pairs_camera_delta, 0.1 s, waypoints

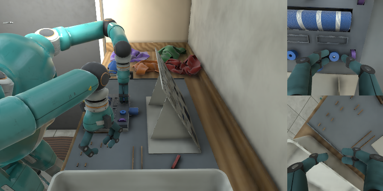R -122 158 688, 0 87 49, 67 -36 65, 29, tips 0 -24 130, 12 22 130, -12 22 131. L -89 11 1096, 0 88 47, 0 -47 88, 30, tips 0 24 146, 12 -24 147, -12 -23 146. Base. Camera 606, 0 -87 -49

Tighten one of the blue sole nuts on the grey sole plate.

R: position x=+0 y=+0 z=+0 rotation rx=+0.0 ry=+0.3 rz=+0.1 grip=+1 thumb thumb_x=+0 thumb_y=+0 thumb_z=-1 index index_x=+0 index_y=+0 index_z=+0 middle middle_x=+0 middle_y=+1 middle_z=+0 | L: position x=-2 y=+0 z=+0 rotation rx=+0.0 ry=+0.4 rz=+0.4 grip=-12 thumb thumb_x=+0 thumb_y=-7 thumb_z=+0 index index_x=+0 index_y=+5 index_z=+0 middle middle_x=+0 middle_y=+5 middle_z=+0 | base forward=+0 left=+0 turn_left=+0.0
